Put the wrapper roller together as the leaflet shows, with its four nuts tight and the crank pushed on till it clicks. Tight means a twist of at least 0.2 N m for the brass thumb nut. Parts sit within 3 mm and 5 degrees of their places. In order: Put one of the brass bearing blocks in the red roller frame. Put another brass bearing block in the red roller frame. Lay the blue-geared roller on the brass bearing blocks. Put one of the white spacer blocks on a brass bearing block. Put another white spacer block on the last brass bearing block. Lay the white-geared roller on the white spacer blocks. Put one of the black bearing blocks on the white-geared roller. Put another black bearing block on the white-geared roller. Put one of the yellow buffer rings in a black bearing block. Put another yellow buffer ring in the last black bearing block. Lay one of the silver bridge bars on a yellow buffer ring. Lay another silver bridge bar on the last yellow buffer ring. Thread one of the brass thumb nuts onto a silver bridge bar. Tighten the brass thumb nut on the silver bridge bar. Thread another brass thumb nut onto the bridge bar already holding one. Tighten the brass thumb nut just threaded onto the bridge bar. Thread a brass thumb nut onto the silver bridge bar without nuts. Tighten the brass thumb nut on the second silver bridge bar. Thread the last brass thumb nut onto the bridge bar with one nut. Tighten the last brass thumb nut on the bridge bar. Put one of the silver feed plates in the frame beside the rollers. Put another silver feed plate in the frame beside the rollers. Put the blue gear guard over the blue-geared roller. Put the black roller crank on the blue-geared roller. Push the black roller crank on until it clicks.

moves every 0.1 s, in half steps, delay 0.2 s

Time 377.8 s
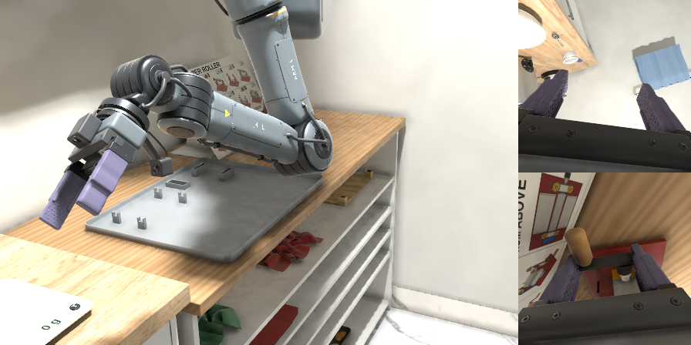C520 R508646772503599483598501519069e518522730 L439574415467554422567456441094e514588514

R500500500500500500514
R500500500500500500511
hold
hold
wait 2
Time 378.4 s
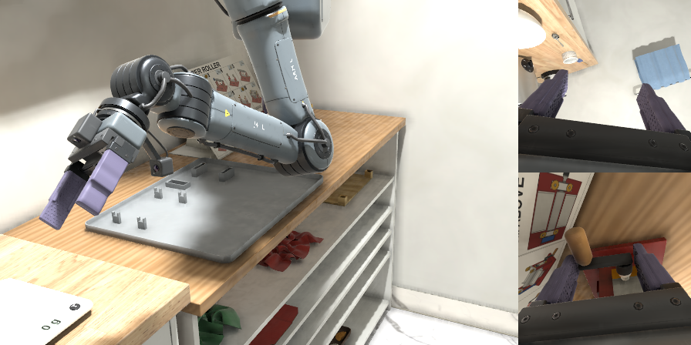C520 R508646772503599483598501519083e518522730 L439574415467554422567456441094e514588514

R500498500
R500488500
R500478500
R501472504
